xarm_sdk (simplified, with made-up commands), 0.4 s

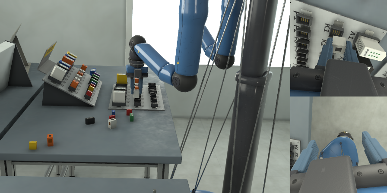R 363 -383 143, 17 -10 -98, -57 -82 -2, 94. L 376 111 72, 0 1 -100, 76 65 1, 26. Base. Camera -440 1363 588, 49 -80 -34, -85 -53 4
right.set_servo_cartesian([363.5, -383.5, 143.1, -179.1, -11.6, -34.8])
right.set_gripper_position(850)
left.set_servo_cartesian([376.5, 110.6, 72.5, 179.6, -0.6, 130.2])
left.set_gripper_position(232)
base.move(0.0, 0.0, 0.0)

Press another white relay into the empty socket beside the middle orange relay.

right.set_servo_cartesian([363.6, -383.7, 142.9, -179.0, -11.6, -34.8])
left.set_servo_cartesian([417.3, 36.3, 64.0, 179.8, -0.1, 123.7])
left.set_gripper_position(0)
base.move(0.2, -0.1, 0.0)
